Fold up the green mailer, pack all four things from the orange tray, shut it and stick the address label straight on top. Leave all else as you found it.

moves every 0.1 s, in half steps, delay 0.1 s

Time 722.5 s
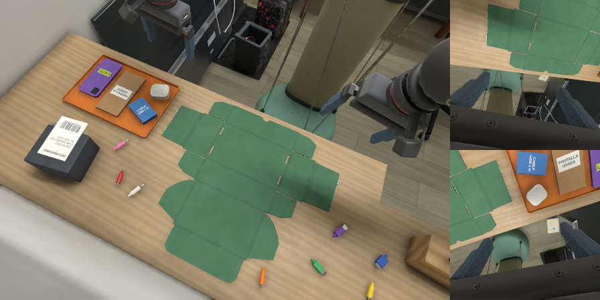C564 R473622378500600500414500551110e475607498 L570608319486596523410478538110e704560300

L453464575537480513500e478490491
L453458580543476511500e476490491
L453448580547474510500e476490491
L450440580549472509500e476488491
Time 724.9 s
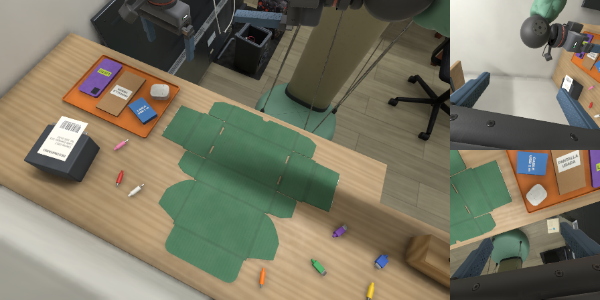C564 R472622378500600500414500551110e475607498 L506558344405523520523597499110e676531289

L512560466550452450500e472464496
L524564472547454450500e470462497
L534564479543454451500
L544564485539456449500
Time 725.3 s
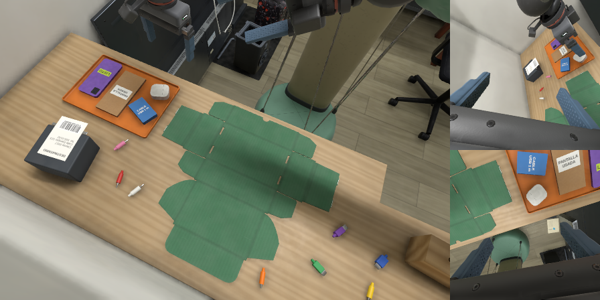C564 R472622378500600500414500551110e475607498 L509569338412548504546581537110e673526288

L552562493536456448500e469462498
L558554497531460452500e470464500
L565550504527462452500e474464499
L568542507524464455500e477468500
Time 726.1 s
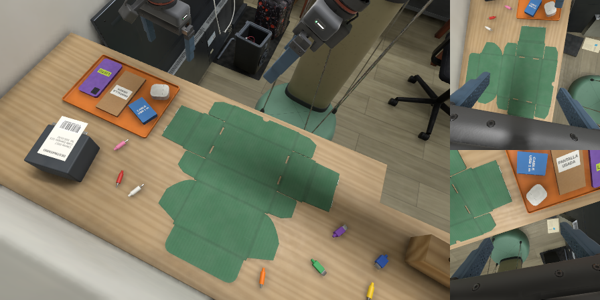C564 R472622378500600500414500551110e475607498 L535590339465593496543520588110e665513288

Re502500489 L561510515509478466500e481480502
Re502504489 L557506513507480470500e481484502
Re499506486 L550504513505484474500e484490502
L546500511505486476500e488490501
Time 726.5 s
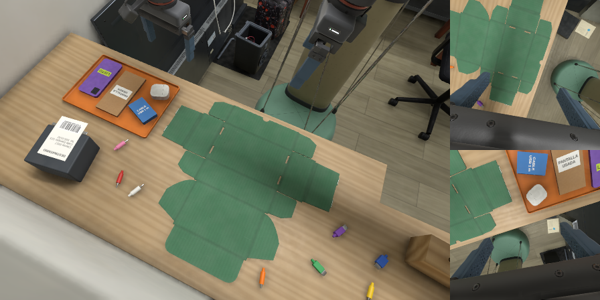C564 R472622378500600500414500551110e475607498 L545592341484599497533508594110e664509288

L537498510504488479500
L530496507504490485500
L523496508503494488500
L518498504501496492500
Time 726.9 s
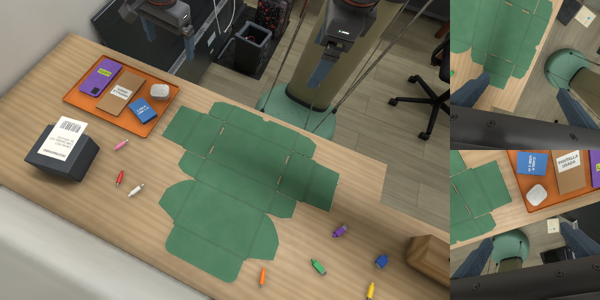C564 R472622378500600500414500551110e475608498 L552593343498600500526500597110e662507288

L510496503
hold
hold
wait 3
L507496502
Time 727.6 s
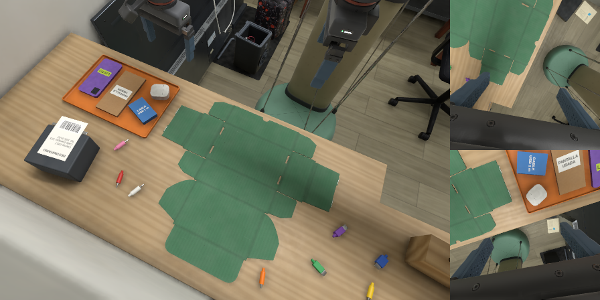C564 R472622378500600500414500551110e475608498 L553592343500600500525500597110e662506288

hold
hold
hold
R512486479497484500500e472466479
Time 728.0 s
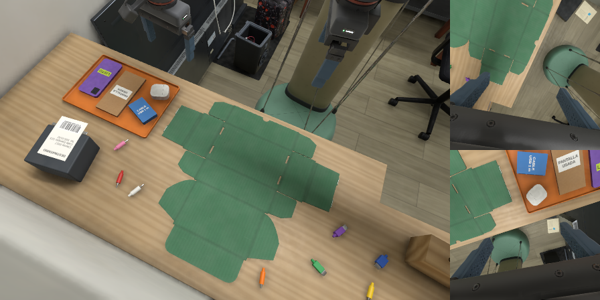C564 R472622378500600500414500551110e475608498 L553592344500600500525500597110e662506288

R521476454494470499500e444438465
R524468442493462498500e434424455
R527474442492462496500e441432451
R525470444492462496500e447432449
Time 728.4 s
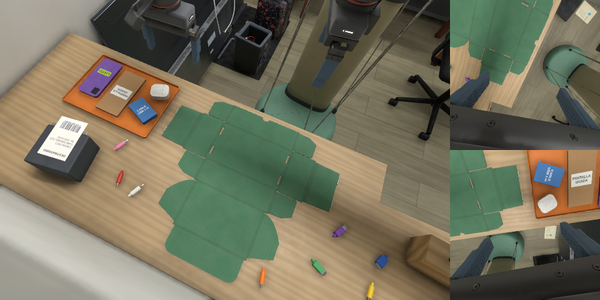C564 R476618368502600496405503530110e463594492 L553592343500600500525500597110e662506288

R527468445492462496500e463452443 L504498502
R527468445492462496500e483478438
R529470441492460496500
R529468441493460498500
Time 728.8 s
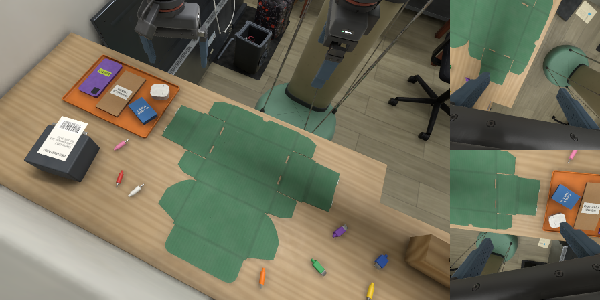C564 R481612356506600493400506503110e458587481 L553592344500600500525500597110e662506288

R527470442493462498500
R525472444493464498500
R527470442492462496500
R527470445492462496500
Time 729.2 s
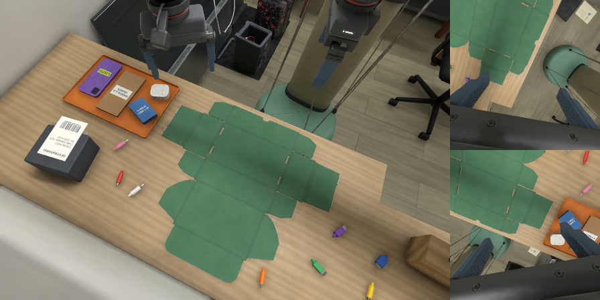C564 R485608345510599491403508479110e458587472 L553592343500600500525500597110e662506288

R525470444492462499500 L504498502
R525472444492464499500
R528470444493462498500
R525470444493462498500 L503498500
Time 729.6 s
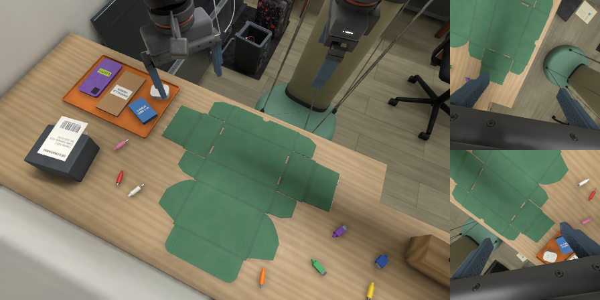C564 R490602334515598488412508453110e459585460 L553592343500600500525500597110e662506288

R525470444493462498500
R527472445492464496500
R527470442490462497500 L502498503
R527470445492462499500
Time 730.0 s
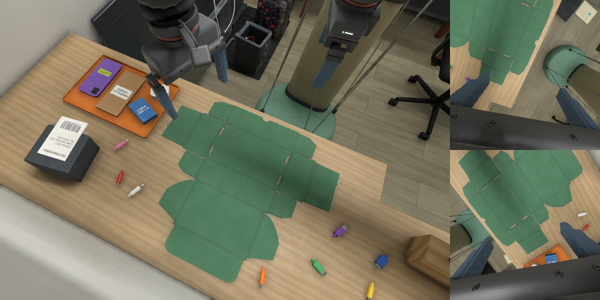C564 R495597322520597489428507431110e461582448 L553593343500600500525500597110e662506288

R525472449493466498500 L504498502
R518480467496478498500
R509490488
hold
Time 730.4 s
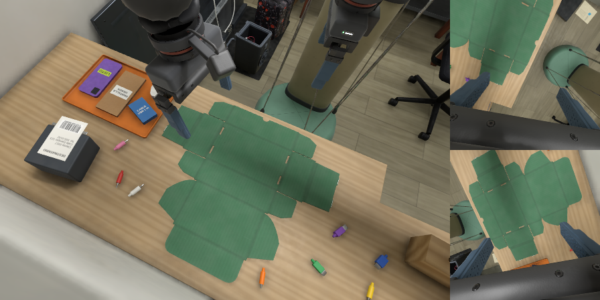C564 R499593313524597489444505417110e463579437 L553593343500600500525500597110e662506288

hold
hold
hold
R504496499
R506496501
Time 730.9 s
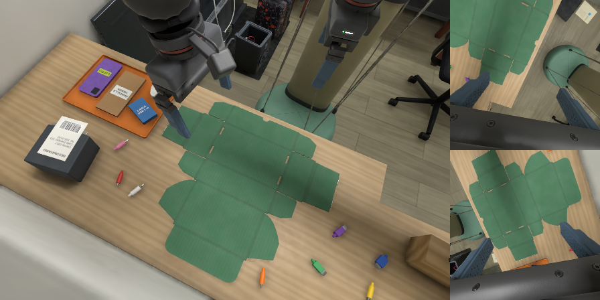C564 R498593313524597489444505417110e463579437 L553593343500600500525500597110e662506288

hold
R504496502
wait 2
R503498500 L501500502
R503508500e506510488 L501510502e494518499
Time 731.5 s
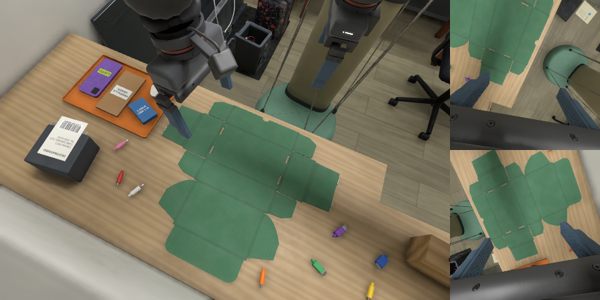C564 R499592313524597489444505417110e463579437 L553593343500600500525500597110e662506288

R504520502e506524488 L504522502e496530501
R504534502e506538488 L504534502e497544500
R503542500e506544488 L503542500e496552501
R503552500e506548491 L503554500e494560499
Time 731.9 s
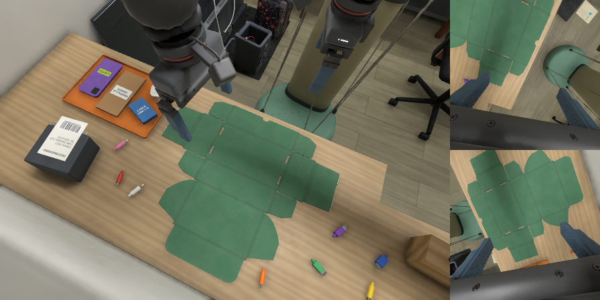C564 R499597313524597489444505417110e463583437 L553597343500600500525500597110e662510288

R503550500e506548491 L503552500e494558499
R502546503e506548491 L504546502e496556501
R502538503e506544488 L502538503e496550501
R504540502e506544488 L502540503e496550501
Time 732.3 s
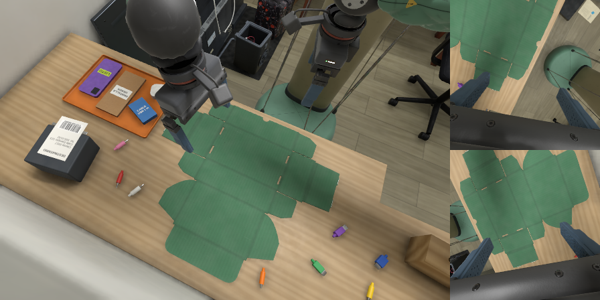C564 R499609313524597489444505417110e463595438 L553609343500600500525500597110e662523288

R503540500e506544488 L503542500e496552501
R503540500e506544488 L503540500e497550500
R503538500e506542488 L503540500e496550501
R503536500e506540488 L503536500e496548501
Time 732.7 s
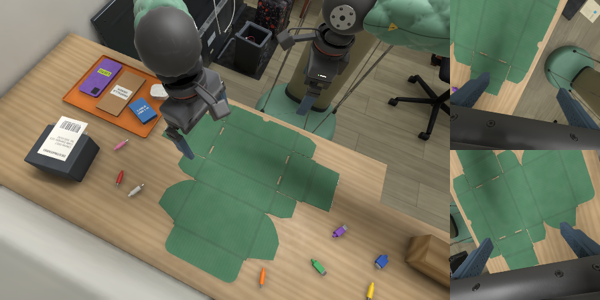C564 R499618313524597489444505417110e463604438 L553618343500600500525500597110e662532288

R503534500e504540489 L503534500e496546501
R503536500e504542489 L501536502e496548501
R504540502e504544489 L502542503e496550501
R501542502e504546489 L504544502e496552501
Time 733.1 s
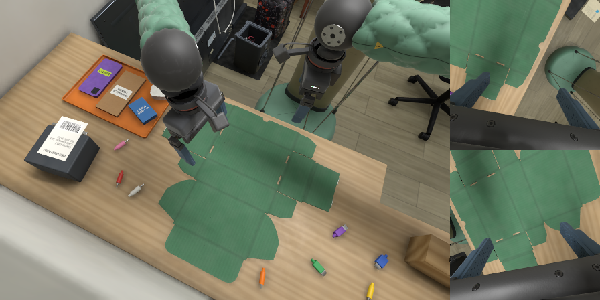C564 R499626313524597489444505417110e463613438 L553626343500600500525500597110e662540288

R501542502e504546489 L503542500e497552500
R503538500e506546488 L503538500e497552500
R504528502e505540486 L503530500e497546500
R503516500e503528488 L503516500e497532500
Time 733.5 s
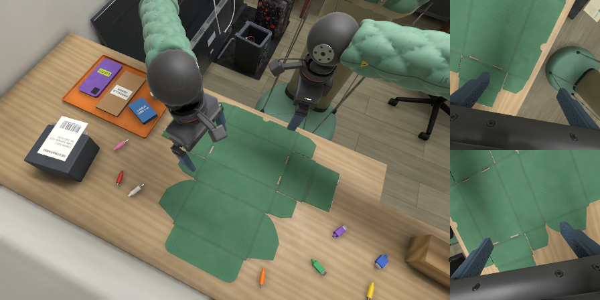C564 R499635313524597489444505417110e463622437 L553635343500600500525500597110e662549288

L502506503
L502498503
hold
hold
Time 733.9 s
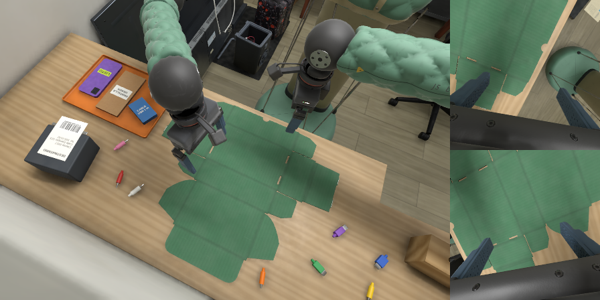C564 R499636313524597489444505417110e463623437 L553637344500600500525500597110e662550288

hold
R530520487494494492500 L491512504497506500489
R558542477485488484500 L480526510494512502479
R571556472483486480500 L474534515494516502500
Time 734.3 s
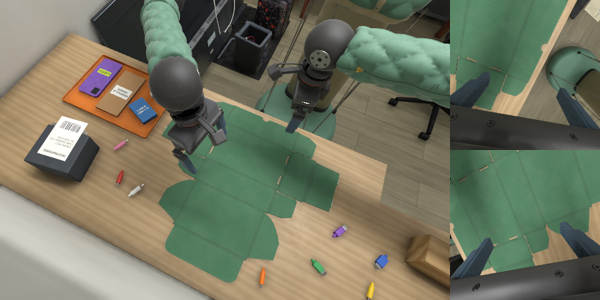C564 R501638312526596488445504417110e464624437 L553638344500600499527501596110e661551288

R568554471484488479500 L475534514494516502485
R572556469484486479500 L478538514494516502500
R568560471484486479500 L481542512494514502500
R552566479486490485500e528530491 L489546508e474528505
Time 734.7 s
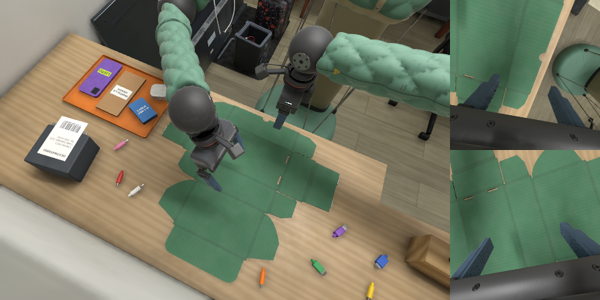C564 R515650306541589481454502411110e472635436 L547646346499600495537505593080e653555289

R535572487490494490500e537542500 L498546504498504501500
R516558495 L503530500
R507536500
R500516500
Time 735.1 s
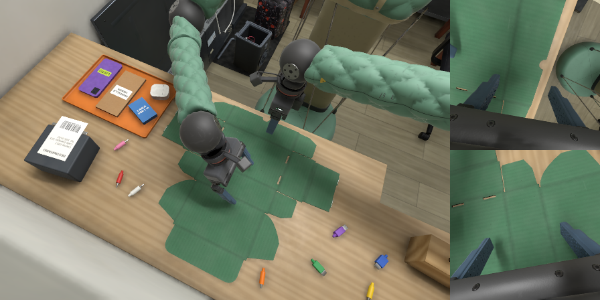C564 R522664302549584478459500409110e479644438 L545654347498600494541507591080e649559290

R501514502500500500500
R503516500 L501498502
R501522502
R501524502
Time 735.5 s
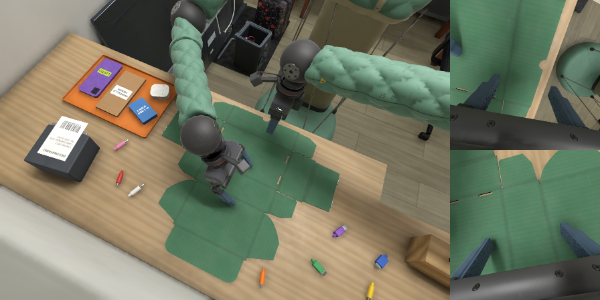C564 R522666302550584477459500409110e479644438 L545654347498600494541507591080e649559290

hold
hold
hold
hold
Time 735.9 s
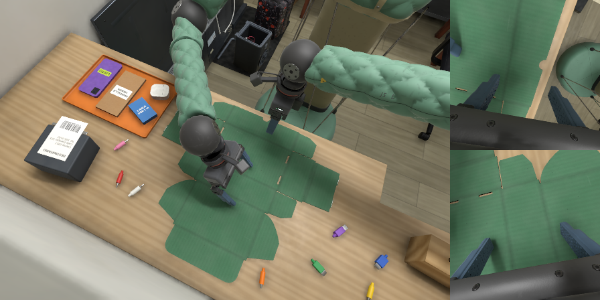C564 R522666302551583477459500409110e479644438 L545654347498600494541507591080e649559290

hold
hold
L500496500
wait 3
L500522500
L500544500498500501500
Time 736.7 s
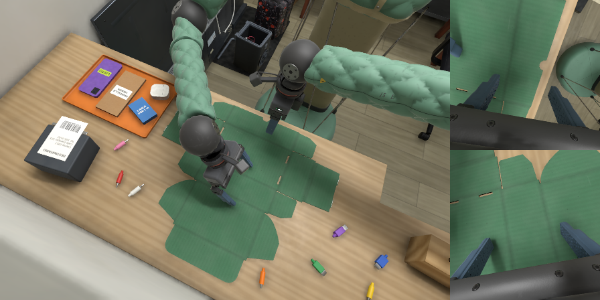C564 R522666302551583477459500409110e479644438 L545656347498600494541507591080e649560290

L503554500
L502546499
L502534499
L502524499501500502500
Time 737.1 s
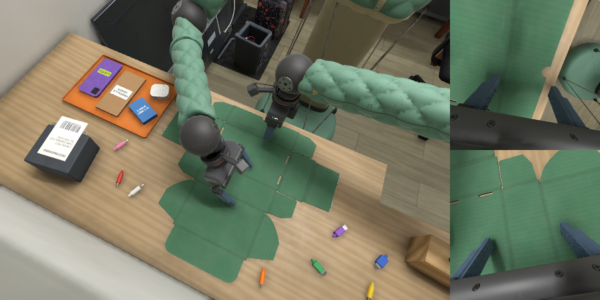C564 R522666302551583477459500409110e479644438 L545665347497600493541507591080e648566290

L499514496
L497508492
L494502485e496498501
L492500479
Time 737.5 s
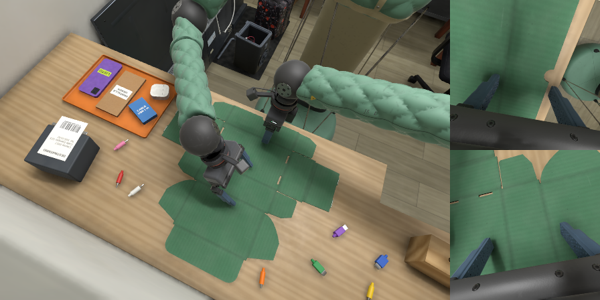C564 R522666302551583477459500409110e479644438 L545668346497600495541506591081e648568291

L493494480
L496484488
L496472488
L495464486
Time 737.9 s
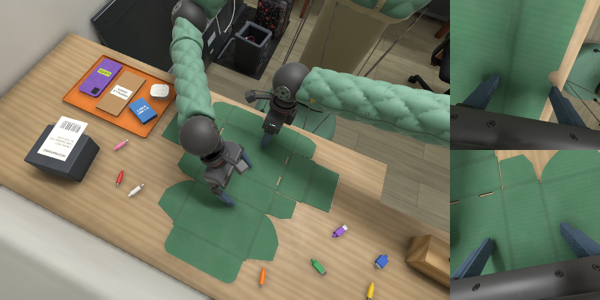C564 R522666302551583477459500409110e479644438 L544666344498600495541505591083e648567290

L492460483
L491460482
L498464494
L506478511
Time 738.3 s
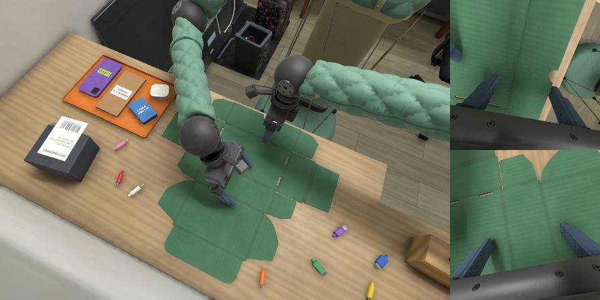C564 R522666302551583477459500409110e479644438 L543658342498600495541506591080e650562290

L512510526e490506503
L513542528
L508548517
L501536502
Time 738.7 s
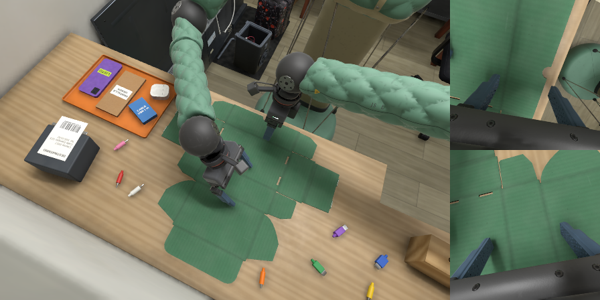C564 R522666302551583477459500409110e479644438 L545663347497600494541507591080e648564290

L497516490
L496504485
L495482484
L495464486
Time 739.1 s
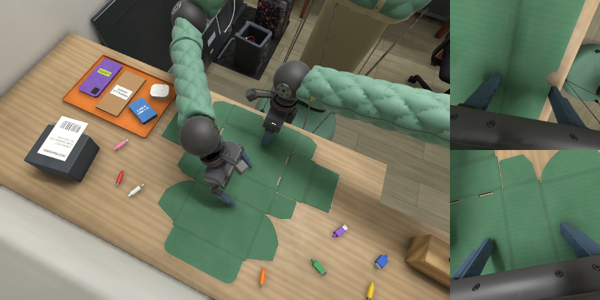C564 R522666302551583477459500409110e479644438 L544667344497600494541507591081e648567290

L493452480
L490450473e502470499
L485454464
L482460456497500502500
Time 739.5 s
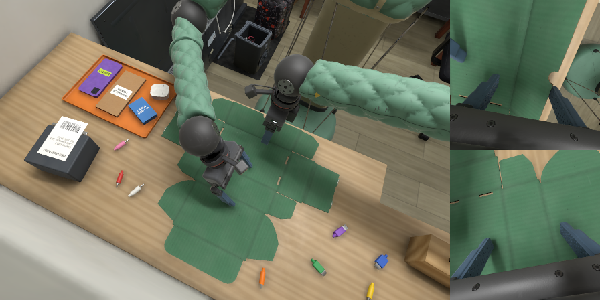C564 R522666302551583477459500409110e479644438 L542657340497600494541506591082e650560290

L480470453485500506500
L479476451474498512500
L481486454466500515500
L480492453465500516500e487484502
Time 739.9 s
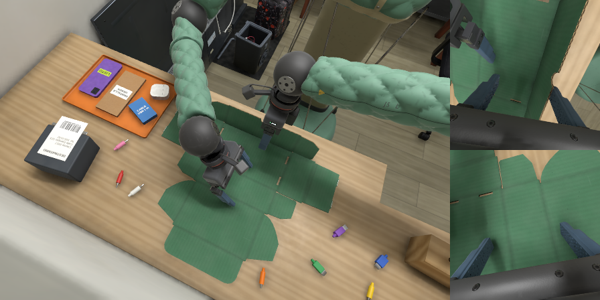C564 R522666302551583477459500409110e479644438 L538652332493598484540518590081e650557290

Re508508497 L482500456466500515500e482490503
L482506459468500514500e482500503
L487514465474500512500e484510502
L488520471480500510500e487516502
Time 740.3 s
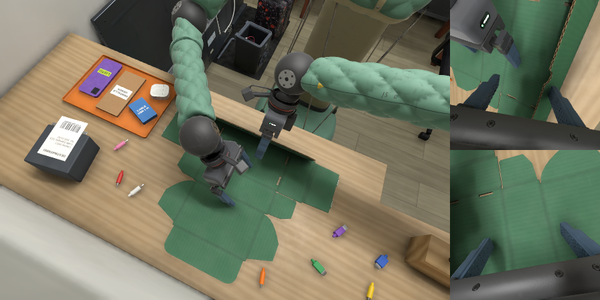C564 R522666302551583477459500409110e479644438 L534653323483591462537542583080e647554290

L492524479
L495520486
L501500502508500497500
L510480517518500491500
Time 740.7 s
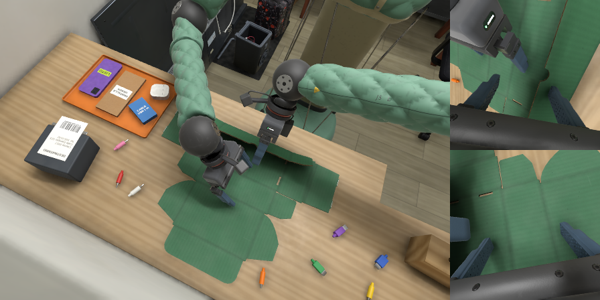C564 R522666302550583477459500409110e479644438 L533655321481589459537545581080e646556291

L517470532528498487500
L521466542532498486500
Re508504497 L519458543535500484500e513490498
L516454535534500485500e513490498
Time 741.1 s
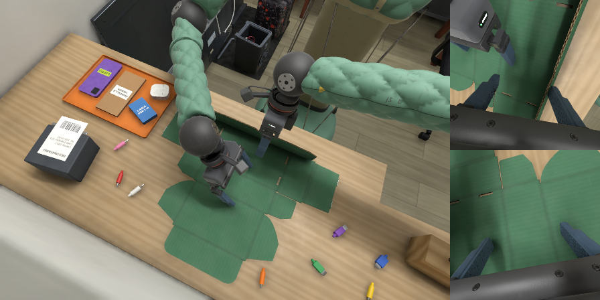C564 R522666302551583477459500409110e479645438 L536650327490597478539525589080e649554290

Re508504497 L508466521521500492500e507494500
L506484511
hold
L504500502502500499500
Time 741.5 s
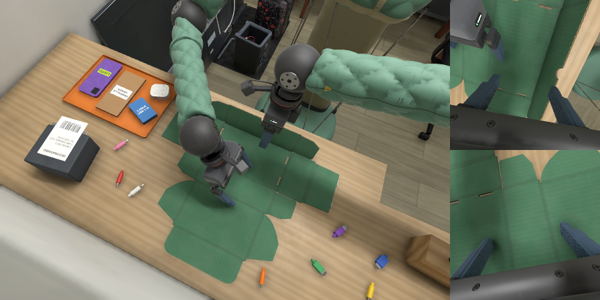C564 R522666302551583477459500409110e479644438 L538645331495599490541511591080e651551290

hold
hold
L506498458506500498506
L508498414512500496512
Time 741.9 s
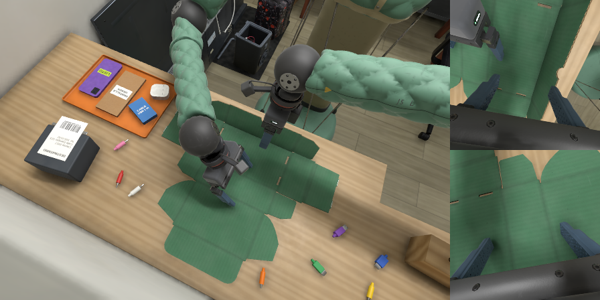C564 R522666302551583477459500409110e479644438 L538645329496600492541509591085e652552289

L505502386514500495500
L494508392511500494505e509520498
L477514395e487520502
L463518398502500499506e471520504
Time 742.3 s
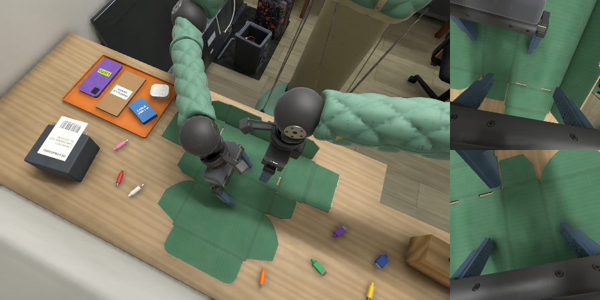C564 R522666302550583477459500409110e479644438 L537646306500600500541500591097e656555289

L457522402e458530507
L453520397500500500505e452532509
L451522401e444530512
L448522404e436534515
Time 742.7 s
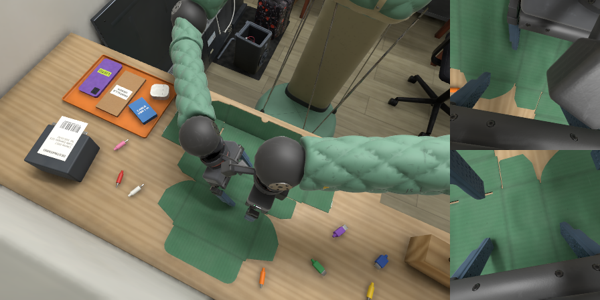C564 R522666302550583477459500409110e479644438 L527651285500600501541499591108e649559290

L440520413500500500500e418538521
L429522418502500499500e400544530
L419520428502500499500e387546539
L418526437502500499500e374554549
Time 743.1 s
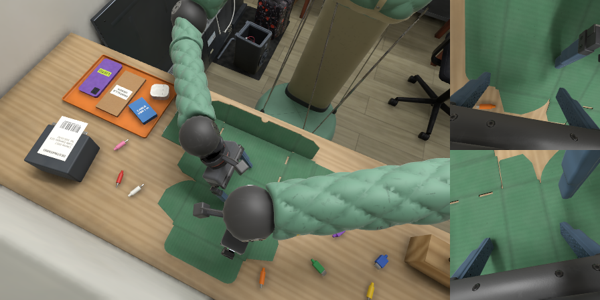C564 R522666302550583477459500409110e479644438 L516655269501600503541497591108e637564293

L430542450502500499500e381562554
L449554461502500499500e396562558
L473550480e426552545
L492528496498500501500
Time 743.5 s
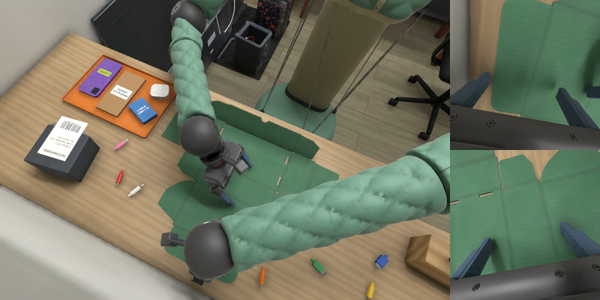C564 R522666302551583477459500409110e479644438 L503665259503600505541494591108e616573302

L505514506
L507506510
L509502516
L511500522
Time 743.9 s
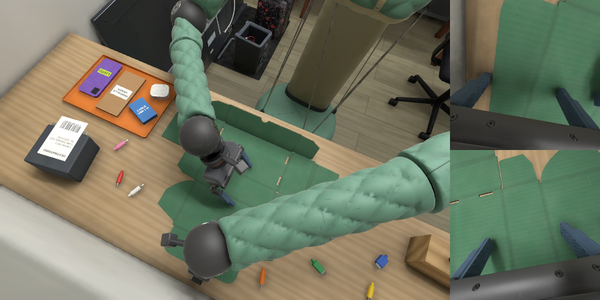C564 R522666302551583477459500409110e479644438 L503668260502600504541496591109e616576303

L509492518
L506484515
L505476516
L506472518
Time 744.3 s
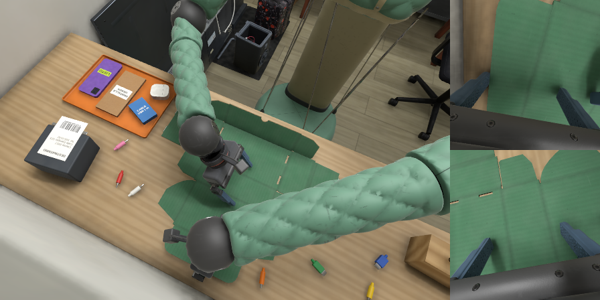C564 R522666302551583478459500409110e479644438 L503666261501600503541497591110e618574301

L508466521
L510464527e496490501
L514466532e499488498
L513470530
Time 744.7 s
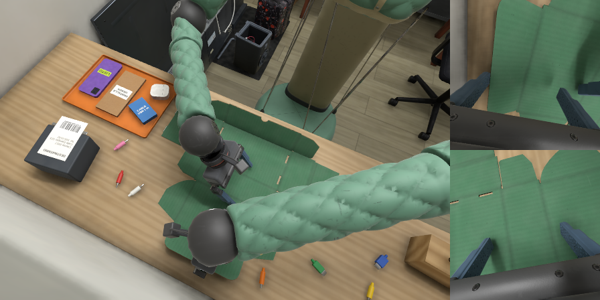C564 R522666302551583478459500409110e479644438 L504659263501600502541497591110e621570299

L505478514
L492486493
L467518480
L449550478
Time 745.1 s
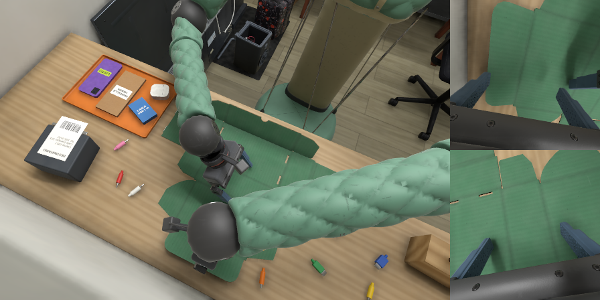C564 R522666302551583478459500409110e479644438 L504655264502600504541496591108e621567299

L446562498
L458546514
L481524522
L503502520e487506510
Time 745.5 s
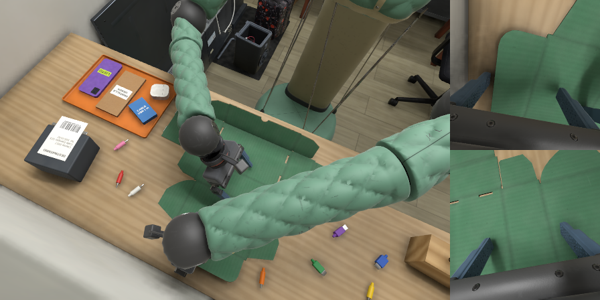C564 R522666302551583477459500409110e479644438 L494666264502600505541494591108e607576307

L512480516
L508464514500500500476
L505460514
L505464514
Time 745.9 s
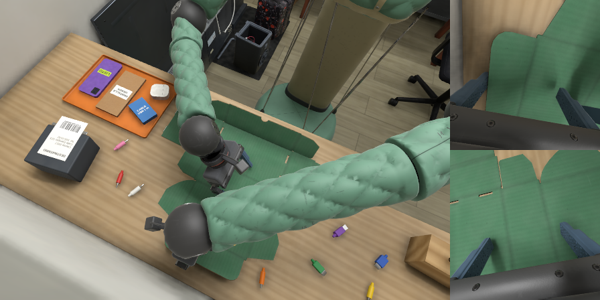C564 R522666302551583478459500409110e479644438 L495661267502600504541495591093e610572305

L505480514500500500460
L504492509501500502464
L504504509
hold
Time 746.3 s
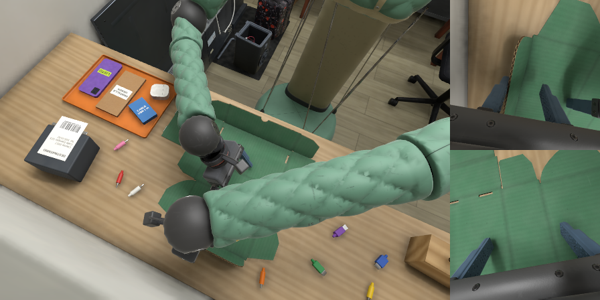C564 R522666302551583478459500409110e479644438 L495658268501600504541496591051e612571304

L502502503502500499463
L499502496503500498500
L497502490505500496500
L498504491
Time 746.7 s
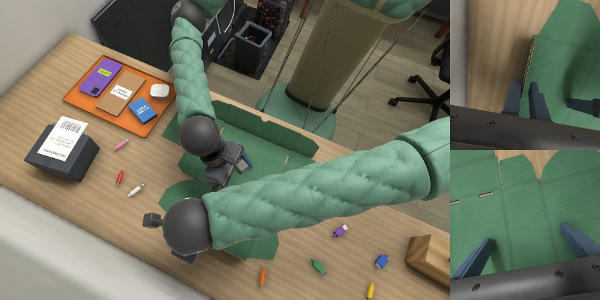C564 R522666302551583478459500409110e479644438 L495658267502600505541495591014e611571304

hold
hold
L504502502501500502486
hold
